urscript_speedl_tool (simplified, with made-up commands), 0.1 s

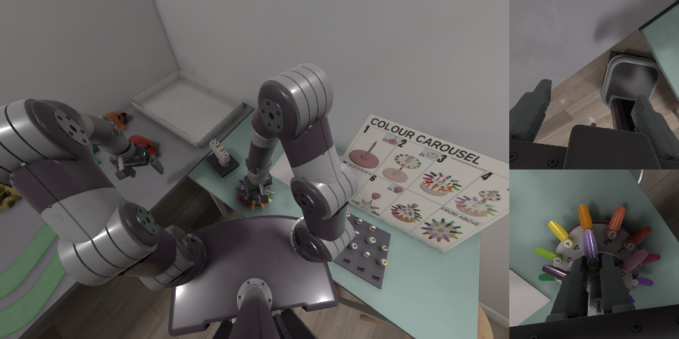R 13 659 280, 0 100 0, -92 0 -40, 19. L -408 561 317, 0 100 1, 99 0 14, 94. Base. Camera 744, 0 86 50, 100 0 0

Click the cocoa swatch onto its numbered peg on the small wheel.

right: speedl(in_tool([0.003, -0.005, -0.147, 0.00, 0.01, 0.04]), a=5)
right: rq_move(203)
left: speedl(in_tool([0.000, 0.000, 0.000, 0.00, 0.00, 0.00]), a=5)
left: rq_move(0)
set_base([0.000, 0.000, 0.00])
